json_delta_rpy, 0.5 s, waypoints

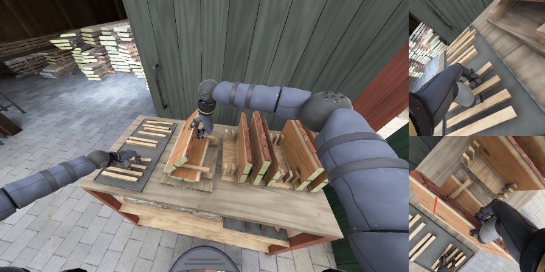R 594 47 1071, 10 70 -71, 0 -71 -70, 17, tips 14 26 124, 20 59 125, 4 58 126, -13 56 122, -27 53 108. L 538 374 868, 1 0 -100, -98 20 -1, 27, tips 15 -25 125, 23 -69 126, 6 -66 124, -10 -40 66, -21 -39 59. Base. Head 0 45. Camera 132 1 1498, 71 0 -71, 0 -100 0

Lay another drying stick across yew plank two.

{"right": {"position": {"x": -7.8, "y": -37.7, "z": -48.9}, "rotation": {"roll": 18.3, "pitch": -2.1, "yaw": -0.8}, "grip": 0.02, "thumb": {"thumb_x": 1.0, "thumb_y": 51.0, "thumb_z": -28.0}, "index": {"index_x": -0.9, "index_y": -30.8, "index_z": -16.8}, "middle": {"middle_x": 1.3, "middle_y": -18.1, "middle_z": -9.0}, "ring": {"ring_x": 0.7, "ring_y": -4.8, "ring_z": -1.6}, "little": {"little_x": 0.7, "little_y": -1.7, "little_z": -0.5}}, "left": {"position": {"x": -1.6, "y": -0.6, "z": -3.6}, "rotation": {"roll": 0.0, "pitch": 0.4, "yaw": 0.0}, "grip": 0.31, "thumb": {"thumb_x": 0.1, "thumb_y": -0.1, "thumb_z": 0.0}, "index": {"index_x": 0.0, "index_y": -0.1, "index_z": 0.0}, "middle": {"middle_x": 1.1, "middle_y": -4.0, "middle_z": 2.0}, "ring": {"ring_x": 0.0, "ring_y": 0.1, "ring_z": 0.0}, "little": {"little_x": 0.2, "little_y": -0.1, "little_z": -0.7}}}
